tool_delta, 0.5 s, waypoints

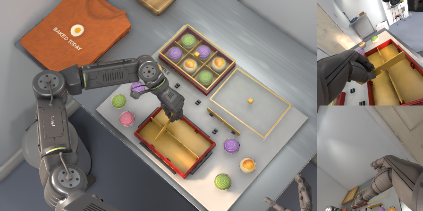R 246 1198 283, -55 3 84, 83 -5 55, 81, tips 13 -10 103, 18 89 104, 3 90 105, -11 90 102, -24 88 86. L -37 1448 584, -2 98 -19, -83 9 55, 0, tips 13 -34 105, 20 -45 105, 6 -45 105, -8 -35 48, -18 -35 44. Camera 2333, -5 92 40, 100 5 0

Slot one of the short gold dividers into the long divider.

R500500500500500500500 L511496514497502517500t501493497i499504499m499503498r500500500l500500500
